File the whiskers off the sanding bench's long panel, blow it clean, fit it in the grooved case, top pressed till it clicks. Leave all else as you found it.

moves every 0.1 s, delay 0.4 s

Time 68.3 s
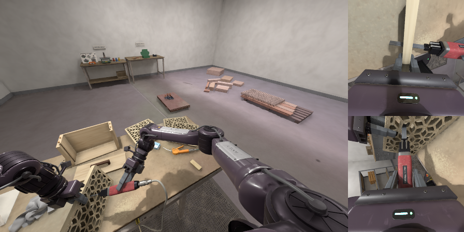C536 R442643309456550425514586549042e537587327 L405647298521598503597479513018e379551228

R502501502500503499500
R502501501498504499500
R502501501496504499500
R502500501496503499500
R501500501498503499500
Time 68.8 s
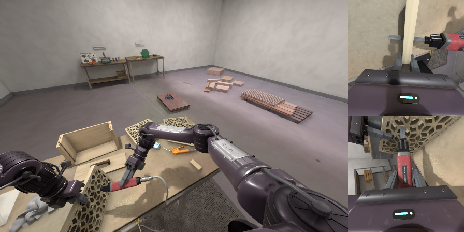C535 R442646315456551426510584553042e533584327 L405647299521598503597479513018e379551228

hold
R511497498506500500500
R525491495516497501500
R540486496519496502500
R551485502516496502500
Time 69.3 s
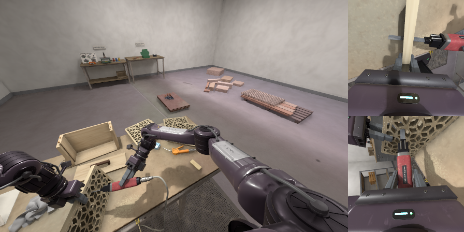C535 R442646315453547425511587548042e534586326 L405647299521598503597479513018e379551228

R542497492512496502500
R521514471508497501500
R506518468504498500500
R501508484
hold
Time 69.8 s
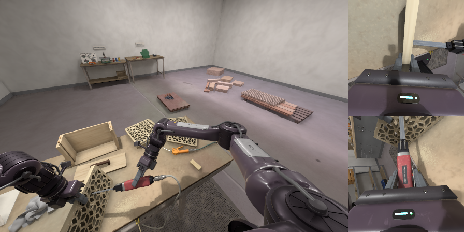C536 R461642313456567440505569573042e561583328 L405647298520598503597479513018e379551228

hold
hold
R506502505504500502500 L497491499
R512506512510500503500 L492479498
R519510518515500505500 L488466500500503501500
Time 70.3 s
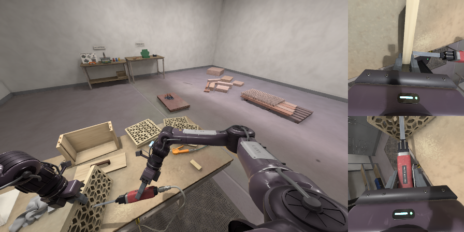C535 R463647305457569442504566575042e564586326 L405647299521598503597479513018e379551228

R523512523518500507500 L485458501500506503500
R526513527520500507500 L485456505501511505500
R525513528520501507500 L486459507501514506500
R520515527520501507500 L489468506500512505500e513474513
R511518525520501507500 L492478505500509504500e512476510
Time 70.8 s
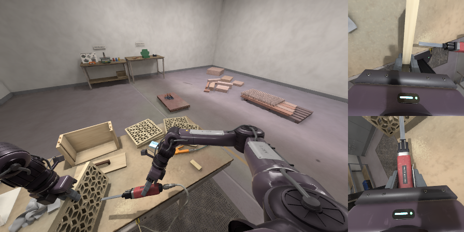C535 R470651313451576458500548588042e575584324 L400634299519598502598481509018e380545226

R493524518518500506500 L495489502e508485506
R477528511514500505500
R465527505510500503500 L499501498500501500500
R462525501507501502500
R470523498504501502500
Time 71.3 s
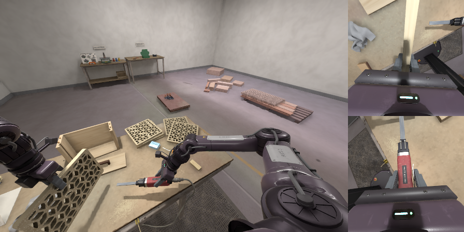C535 R476662327440579489497511599042e586583318 L394618302511599499599489490018e383535229

R481522497502500502500
R491517499501500501500
R497512499501500501540
R499506499501500501540
R500501499500500500540
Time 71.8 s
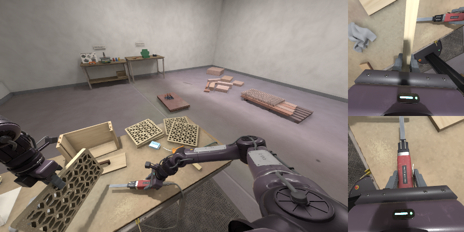C536 R461676328437578499497499600042e574595319 L394619302511599499599489489018e384534229

R500500499500500500540
R500499499500500500540
R501499499500500500540
R501499499500500500540
R501500498500499500540
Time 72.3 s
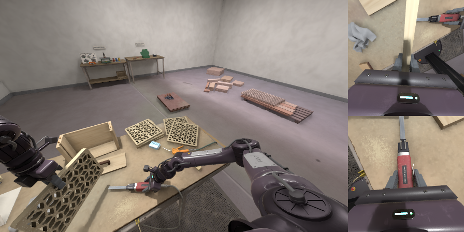C535 R459680328437577500497498600042e572596319 L394619302511599499599489489018e384534229

R501502499500500500532
hold
hold
R501501500
hold
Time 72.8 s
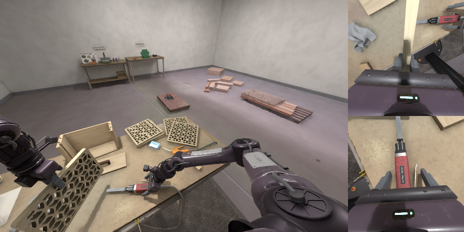C535 R459679329437577500497498600083e572596319 L394619302511599499599489489018e384535230

hold
hold
hold
hold
R501500500
hold
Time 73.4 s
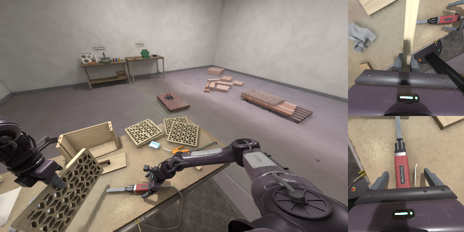C535 R459680329437578500498498600098e572596319 L394619302511599499599489489018e384535230

hold
R501501499
R501501499500499500492
R499503498499499501500
R498505497499499502486
R498506496499498502500
R498505496499498502500
R499503497
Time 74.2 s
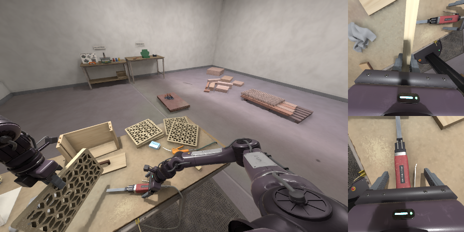C535 R459680329437577499497498600098e572596319 L394619302511599499599489489018e384535230

hold
R500501499
R500501500500500500460
R500501500500500500460
R501500500500500500460
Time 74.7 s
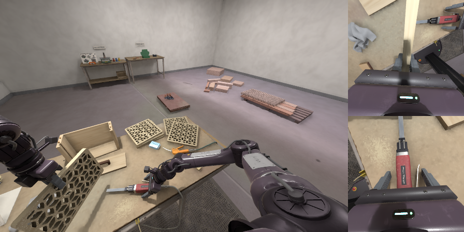C535 R458682327435576497494500600084e571598319 L394619302511599499599489489018e384534230

R501501499500500500460
R501501500500500500490
R500501500500500500490
R500501500500500500490
R500501500500500500490
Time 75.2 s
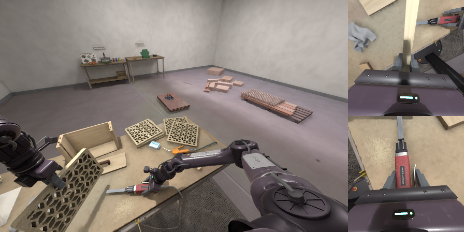C535 R458682327435576496495500600047e571598319 L394619302511599499599489489018e384534230

R500501500500499500490
hold
hold
hold
hold
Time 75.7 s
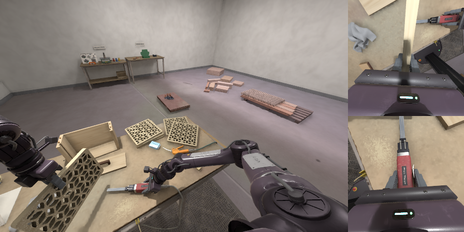C535 R458682327435576496495500600043e571598319 L394619302511599499599489489018e384535230

R509498500e508490503
R518494501
R526489502 L501499499
R532485501 L502500498501499500500
R536482500 L504506497501497499500
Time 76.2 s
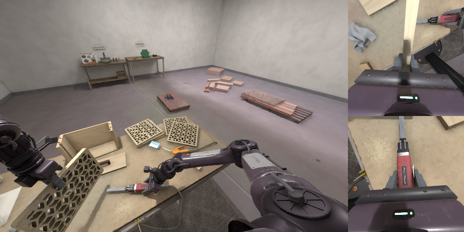C535 R459682327435576496494500600042e572597319 L394619302511599499599489489018e384535230

R533480497499500499500 L507514496500495498500
R521476490496500497500 L510523494500492496500
R507471482493499495500 L513528494500490495500
R495469477492498493500 L513531493500489495500
R489470475492498492500 L512530494501490496500
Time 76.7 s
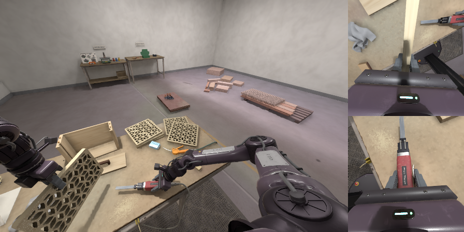C535 R475675328435576496494500600042e587587316 L395620301512599499599488492018e383536229

R487471475492498493500 L511527495501493497500
R488471475491498493500 L510523497500496498500
R488471476491499493500 L508521498500498499500
R487474478493499493500 L506518499
R484483483495499496500 L505514499
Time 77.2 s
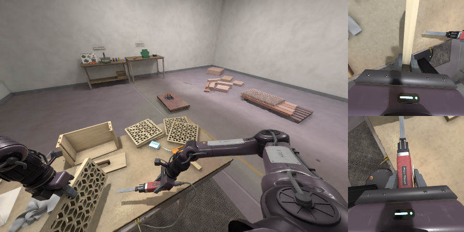C535 R476660317445582484493514599042e585583319 L401636299519598503598480510018e379546226

R483493489497499498500 L503510500
R486499494 L502505499
R490500498 Le502493502
R496500499
hold
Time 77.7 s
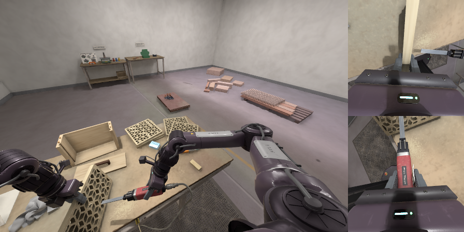C535 R468648306454584472493528596043e573582325 L405647299521598503597479513018e379551228

hold
hold
hold
R496499498
R490500497
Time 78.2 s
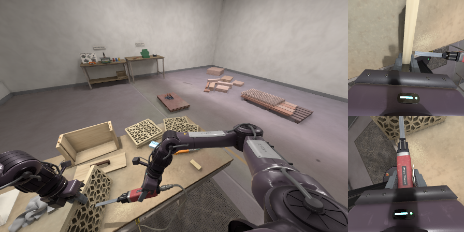C535 R464648305454584472493528596043e570583326 L405647299521598503597479513018e379550229

R483502497 L501501499
R475504496502500500500e471499506
R465506495508498500500e461498507
R461508496515497501500e455498505
R473508502519496501500e467496503
